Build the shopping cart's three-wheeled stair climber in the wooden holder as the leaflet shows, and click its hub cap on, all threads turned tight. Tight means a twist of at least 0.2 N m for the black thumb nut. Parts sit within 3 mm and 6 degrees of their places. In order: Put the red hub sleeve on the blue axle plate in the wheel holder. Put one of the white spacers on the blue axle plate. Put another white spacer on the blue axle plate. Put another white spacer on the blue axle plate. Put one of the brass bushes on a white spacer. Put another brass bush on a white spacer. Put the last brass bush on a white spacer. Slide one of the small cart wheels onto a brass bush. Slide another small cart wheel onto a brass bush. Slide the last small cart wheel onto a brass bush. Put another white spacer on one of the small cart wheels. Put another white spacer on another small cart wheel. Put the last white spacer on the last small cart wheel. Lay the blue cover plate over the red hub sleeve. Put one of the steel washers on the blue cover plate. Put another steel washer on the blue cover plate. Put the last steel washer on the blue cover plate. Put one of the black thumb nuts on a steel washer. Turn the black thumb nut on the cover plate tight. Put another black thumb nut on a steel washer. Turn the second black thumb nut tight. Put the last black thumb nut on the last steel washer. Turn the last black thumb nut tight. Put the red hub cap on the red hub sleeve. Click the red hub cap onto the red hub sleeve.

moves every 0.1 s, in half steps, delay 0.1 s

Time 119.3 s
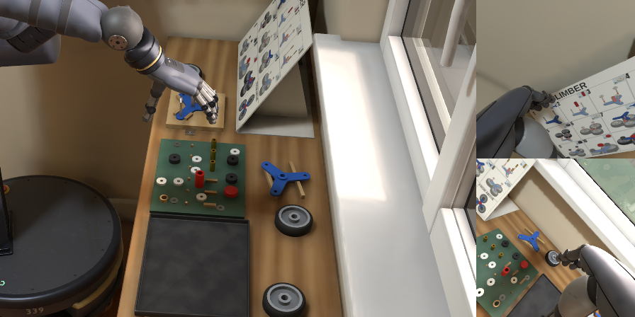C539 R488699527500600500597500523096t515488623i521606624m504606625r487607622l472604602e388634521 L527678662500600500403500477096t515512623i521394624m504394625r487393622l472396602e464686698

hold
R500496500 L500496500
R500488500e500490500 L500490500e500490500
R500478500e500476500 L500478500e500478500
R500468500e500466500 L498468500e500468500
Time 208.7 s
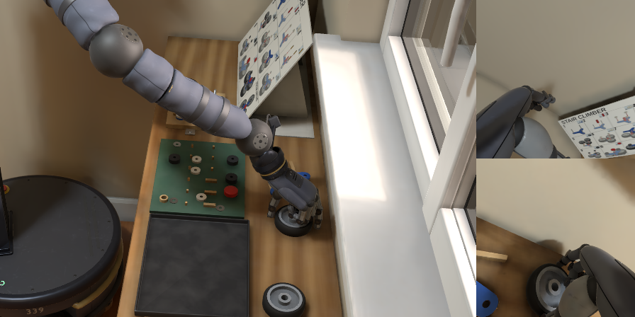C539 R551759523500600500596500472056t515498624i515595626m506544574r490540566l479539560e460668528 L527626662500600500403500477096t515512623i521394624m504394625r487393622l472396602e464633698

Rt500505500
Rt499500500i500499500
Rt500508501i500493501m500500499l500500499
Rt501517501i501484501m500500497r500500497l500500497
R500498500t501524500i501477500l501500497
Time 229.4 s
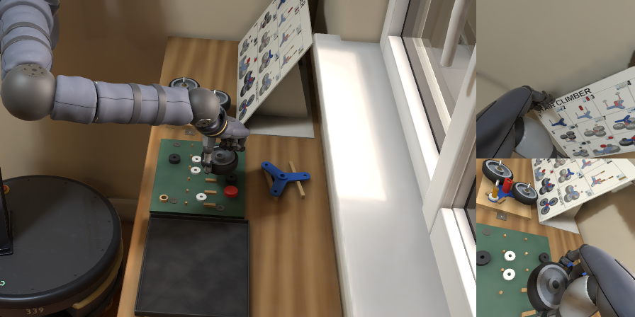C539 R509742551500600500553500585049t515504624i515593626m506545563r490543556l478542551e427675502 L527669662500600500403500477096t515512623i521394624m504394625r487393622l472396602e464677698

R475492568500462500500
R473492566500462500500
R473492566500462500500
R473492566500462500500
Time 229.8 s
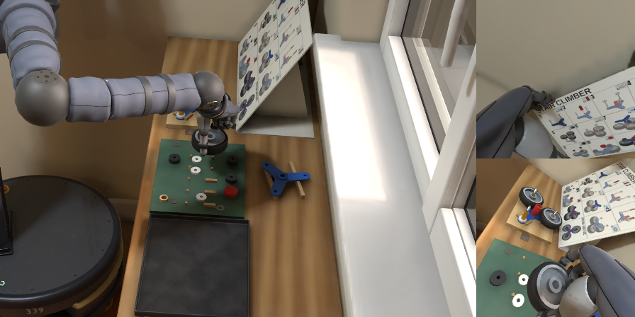C539 R504741565500600500527500596049t515504624i515593626m506545563r490543556l478542551e432678503 L527669662500600500403500477096t515512623i521394624m504394625r487393622l472396602e464677698

R475492566500464500500
R475492566502464502500
R475492566502462502500
R473492568500462500500
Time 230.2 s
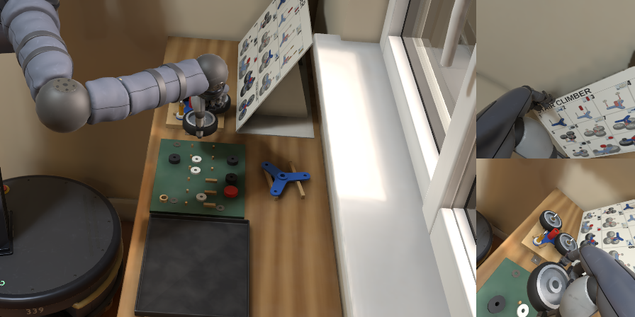C539 R498739579500600500500500600049t515504624i515593626m506545563r490543556l478542551e439683506 L527669662500600500403500477096t515512623i521394624m504394625r487393622l472396602e464677698

R473494568500462500500e548524528
R475494566500462500500e551520531
R475494566500462500500
R474494564500464500500
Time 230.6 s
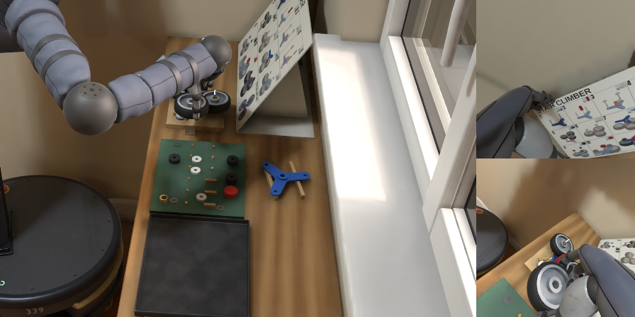C539 R493738594500600500472500596049t515504624i515593626m506545563r490543556l478542551e450689512 L527669662500600500403500477096t515512623i521394624m504394625r487393622l472396602e464677698

R479496553500470500500
R482498543500476500500
R483502541500478502500
R483506541502478500500
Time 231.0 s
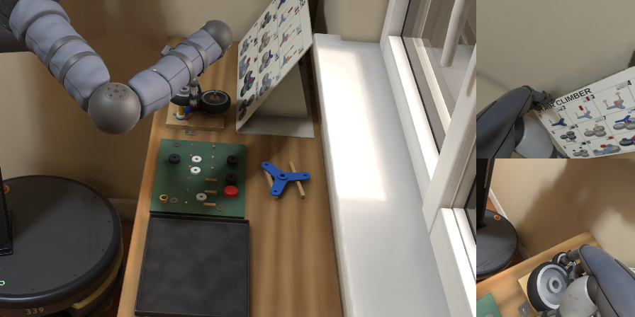C539 R488738605500600500452500588049t515504624i515593626m506545563r490543556l478542551e459693519 L527669662500600500403500477096t515512623i521394624m504394625r487393622l472396602e464677698

R489506526500486500500
R495502509
hold
hold
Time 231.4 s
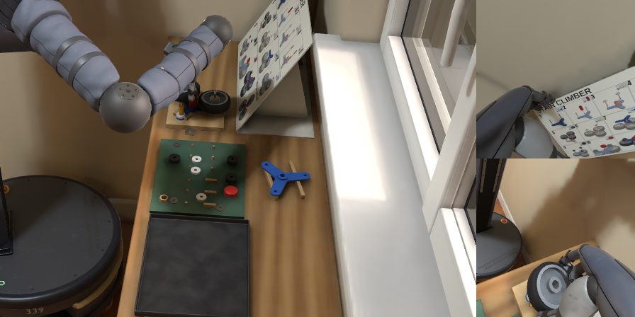C539 R487739609500600500444500583049t515505624i515593626m506545563r490543556l478542551e464696524 L528669662500600500403500477096t515512623i521394624m504394625r487393622l472396602e464677698

R504514497
R505530495
R503538495
R500534498
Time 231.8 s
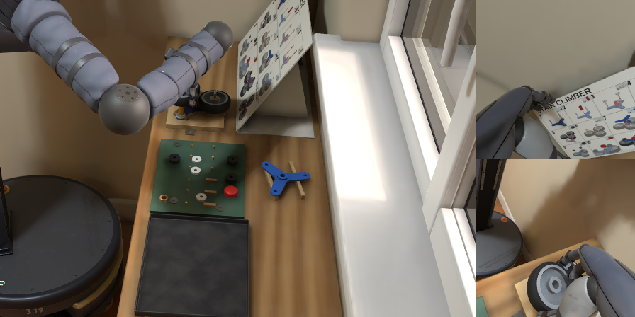C539 R487743609500600500445500583049t515504624i515593626m506545563r490543556l478542551e463697524 L527669662500600500403500477096t515512623i521394624m504394625r487393622l472396602e464677698

R500522500
R500510502
R500504502
R496502503
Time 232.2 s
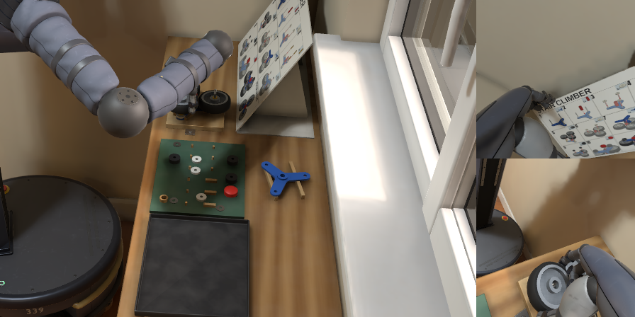C539 R487747609500600500445500583049t515505624i515593626m506545563r490543556l478542551e463699524 L527669662500600500403500477096t515512623i521394624m504394625r487393622l472396602e464677698

R496500501
R495500497
R499500496
R504500497
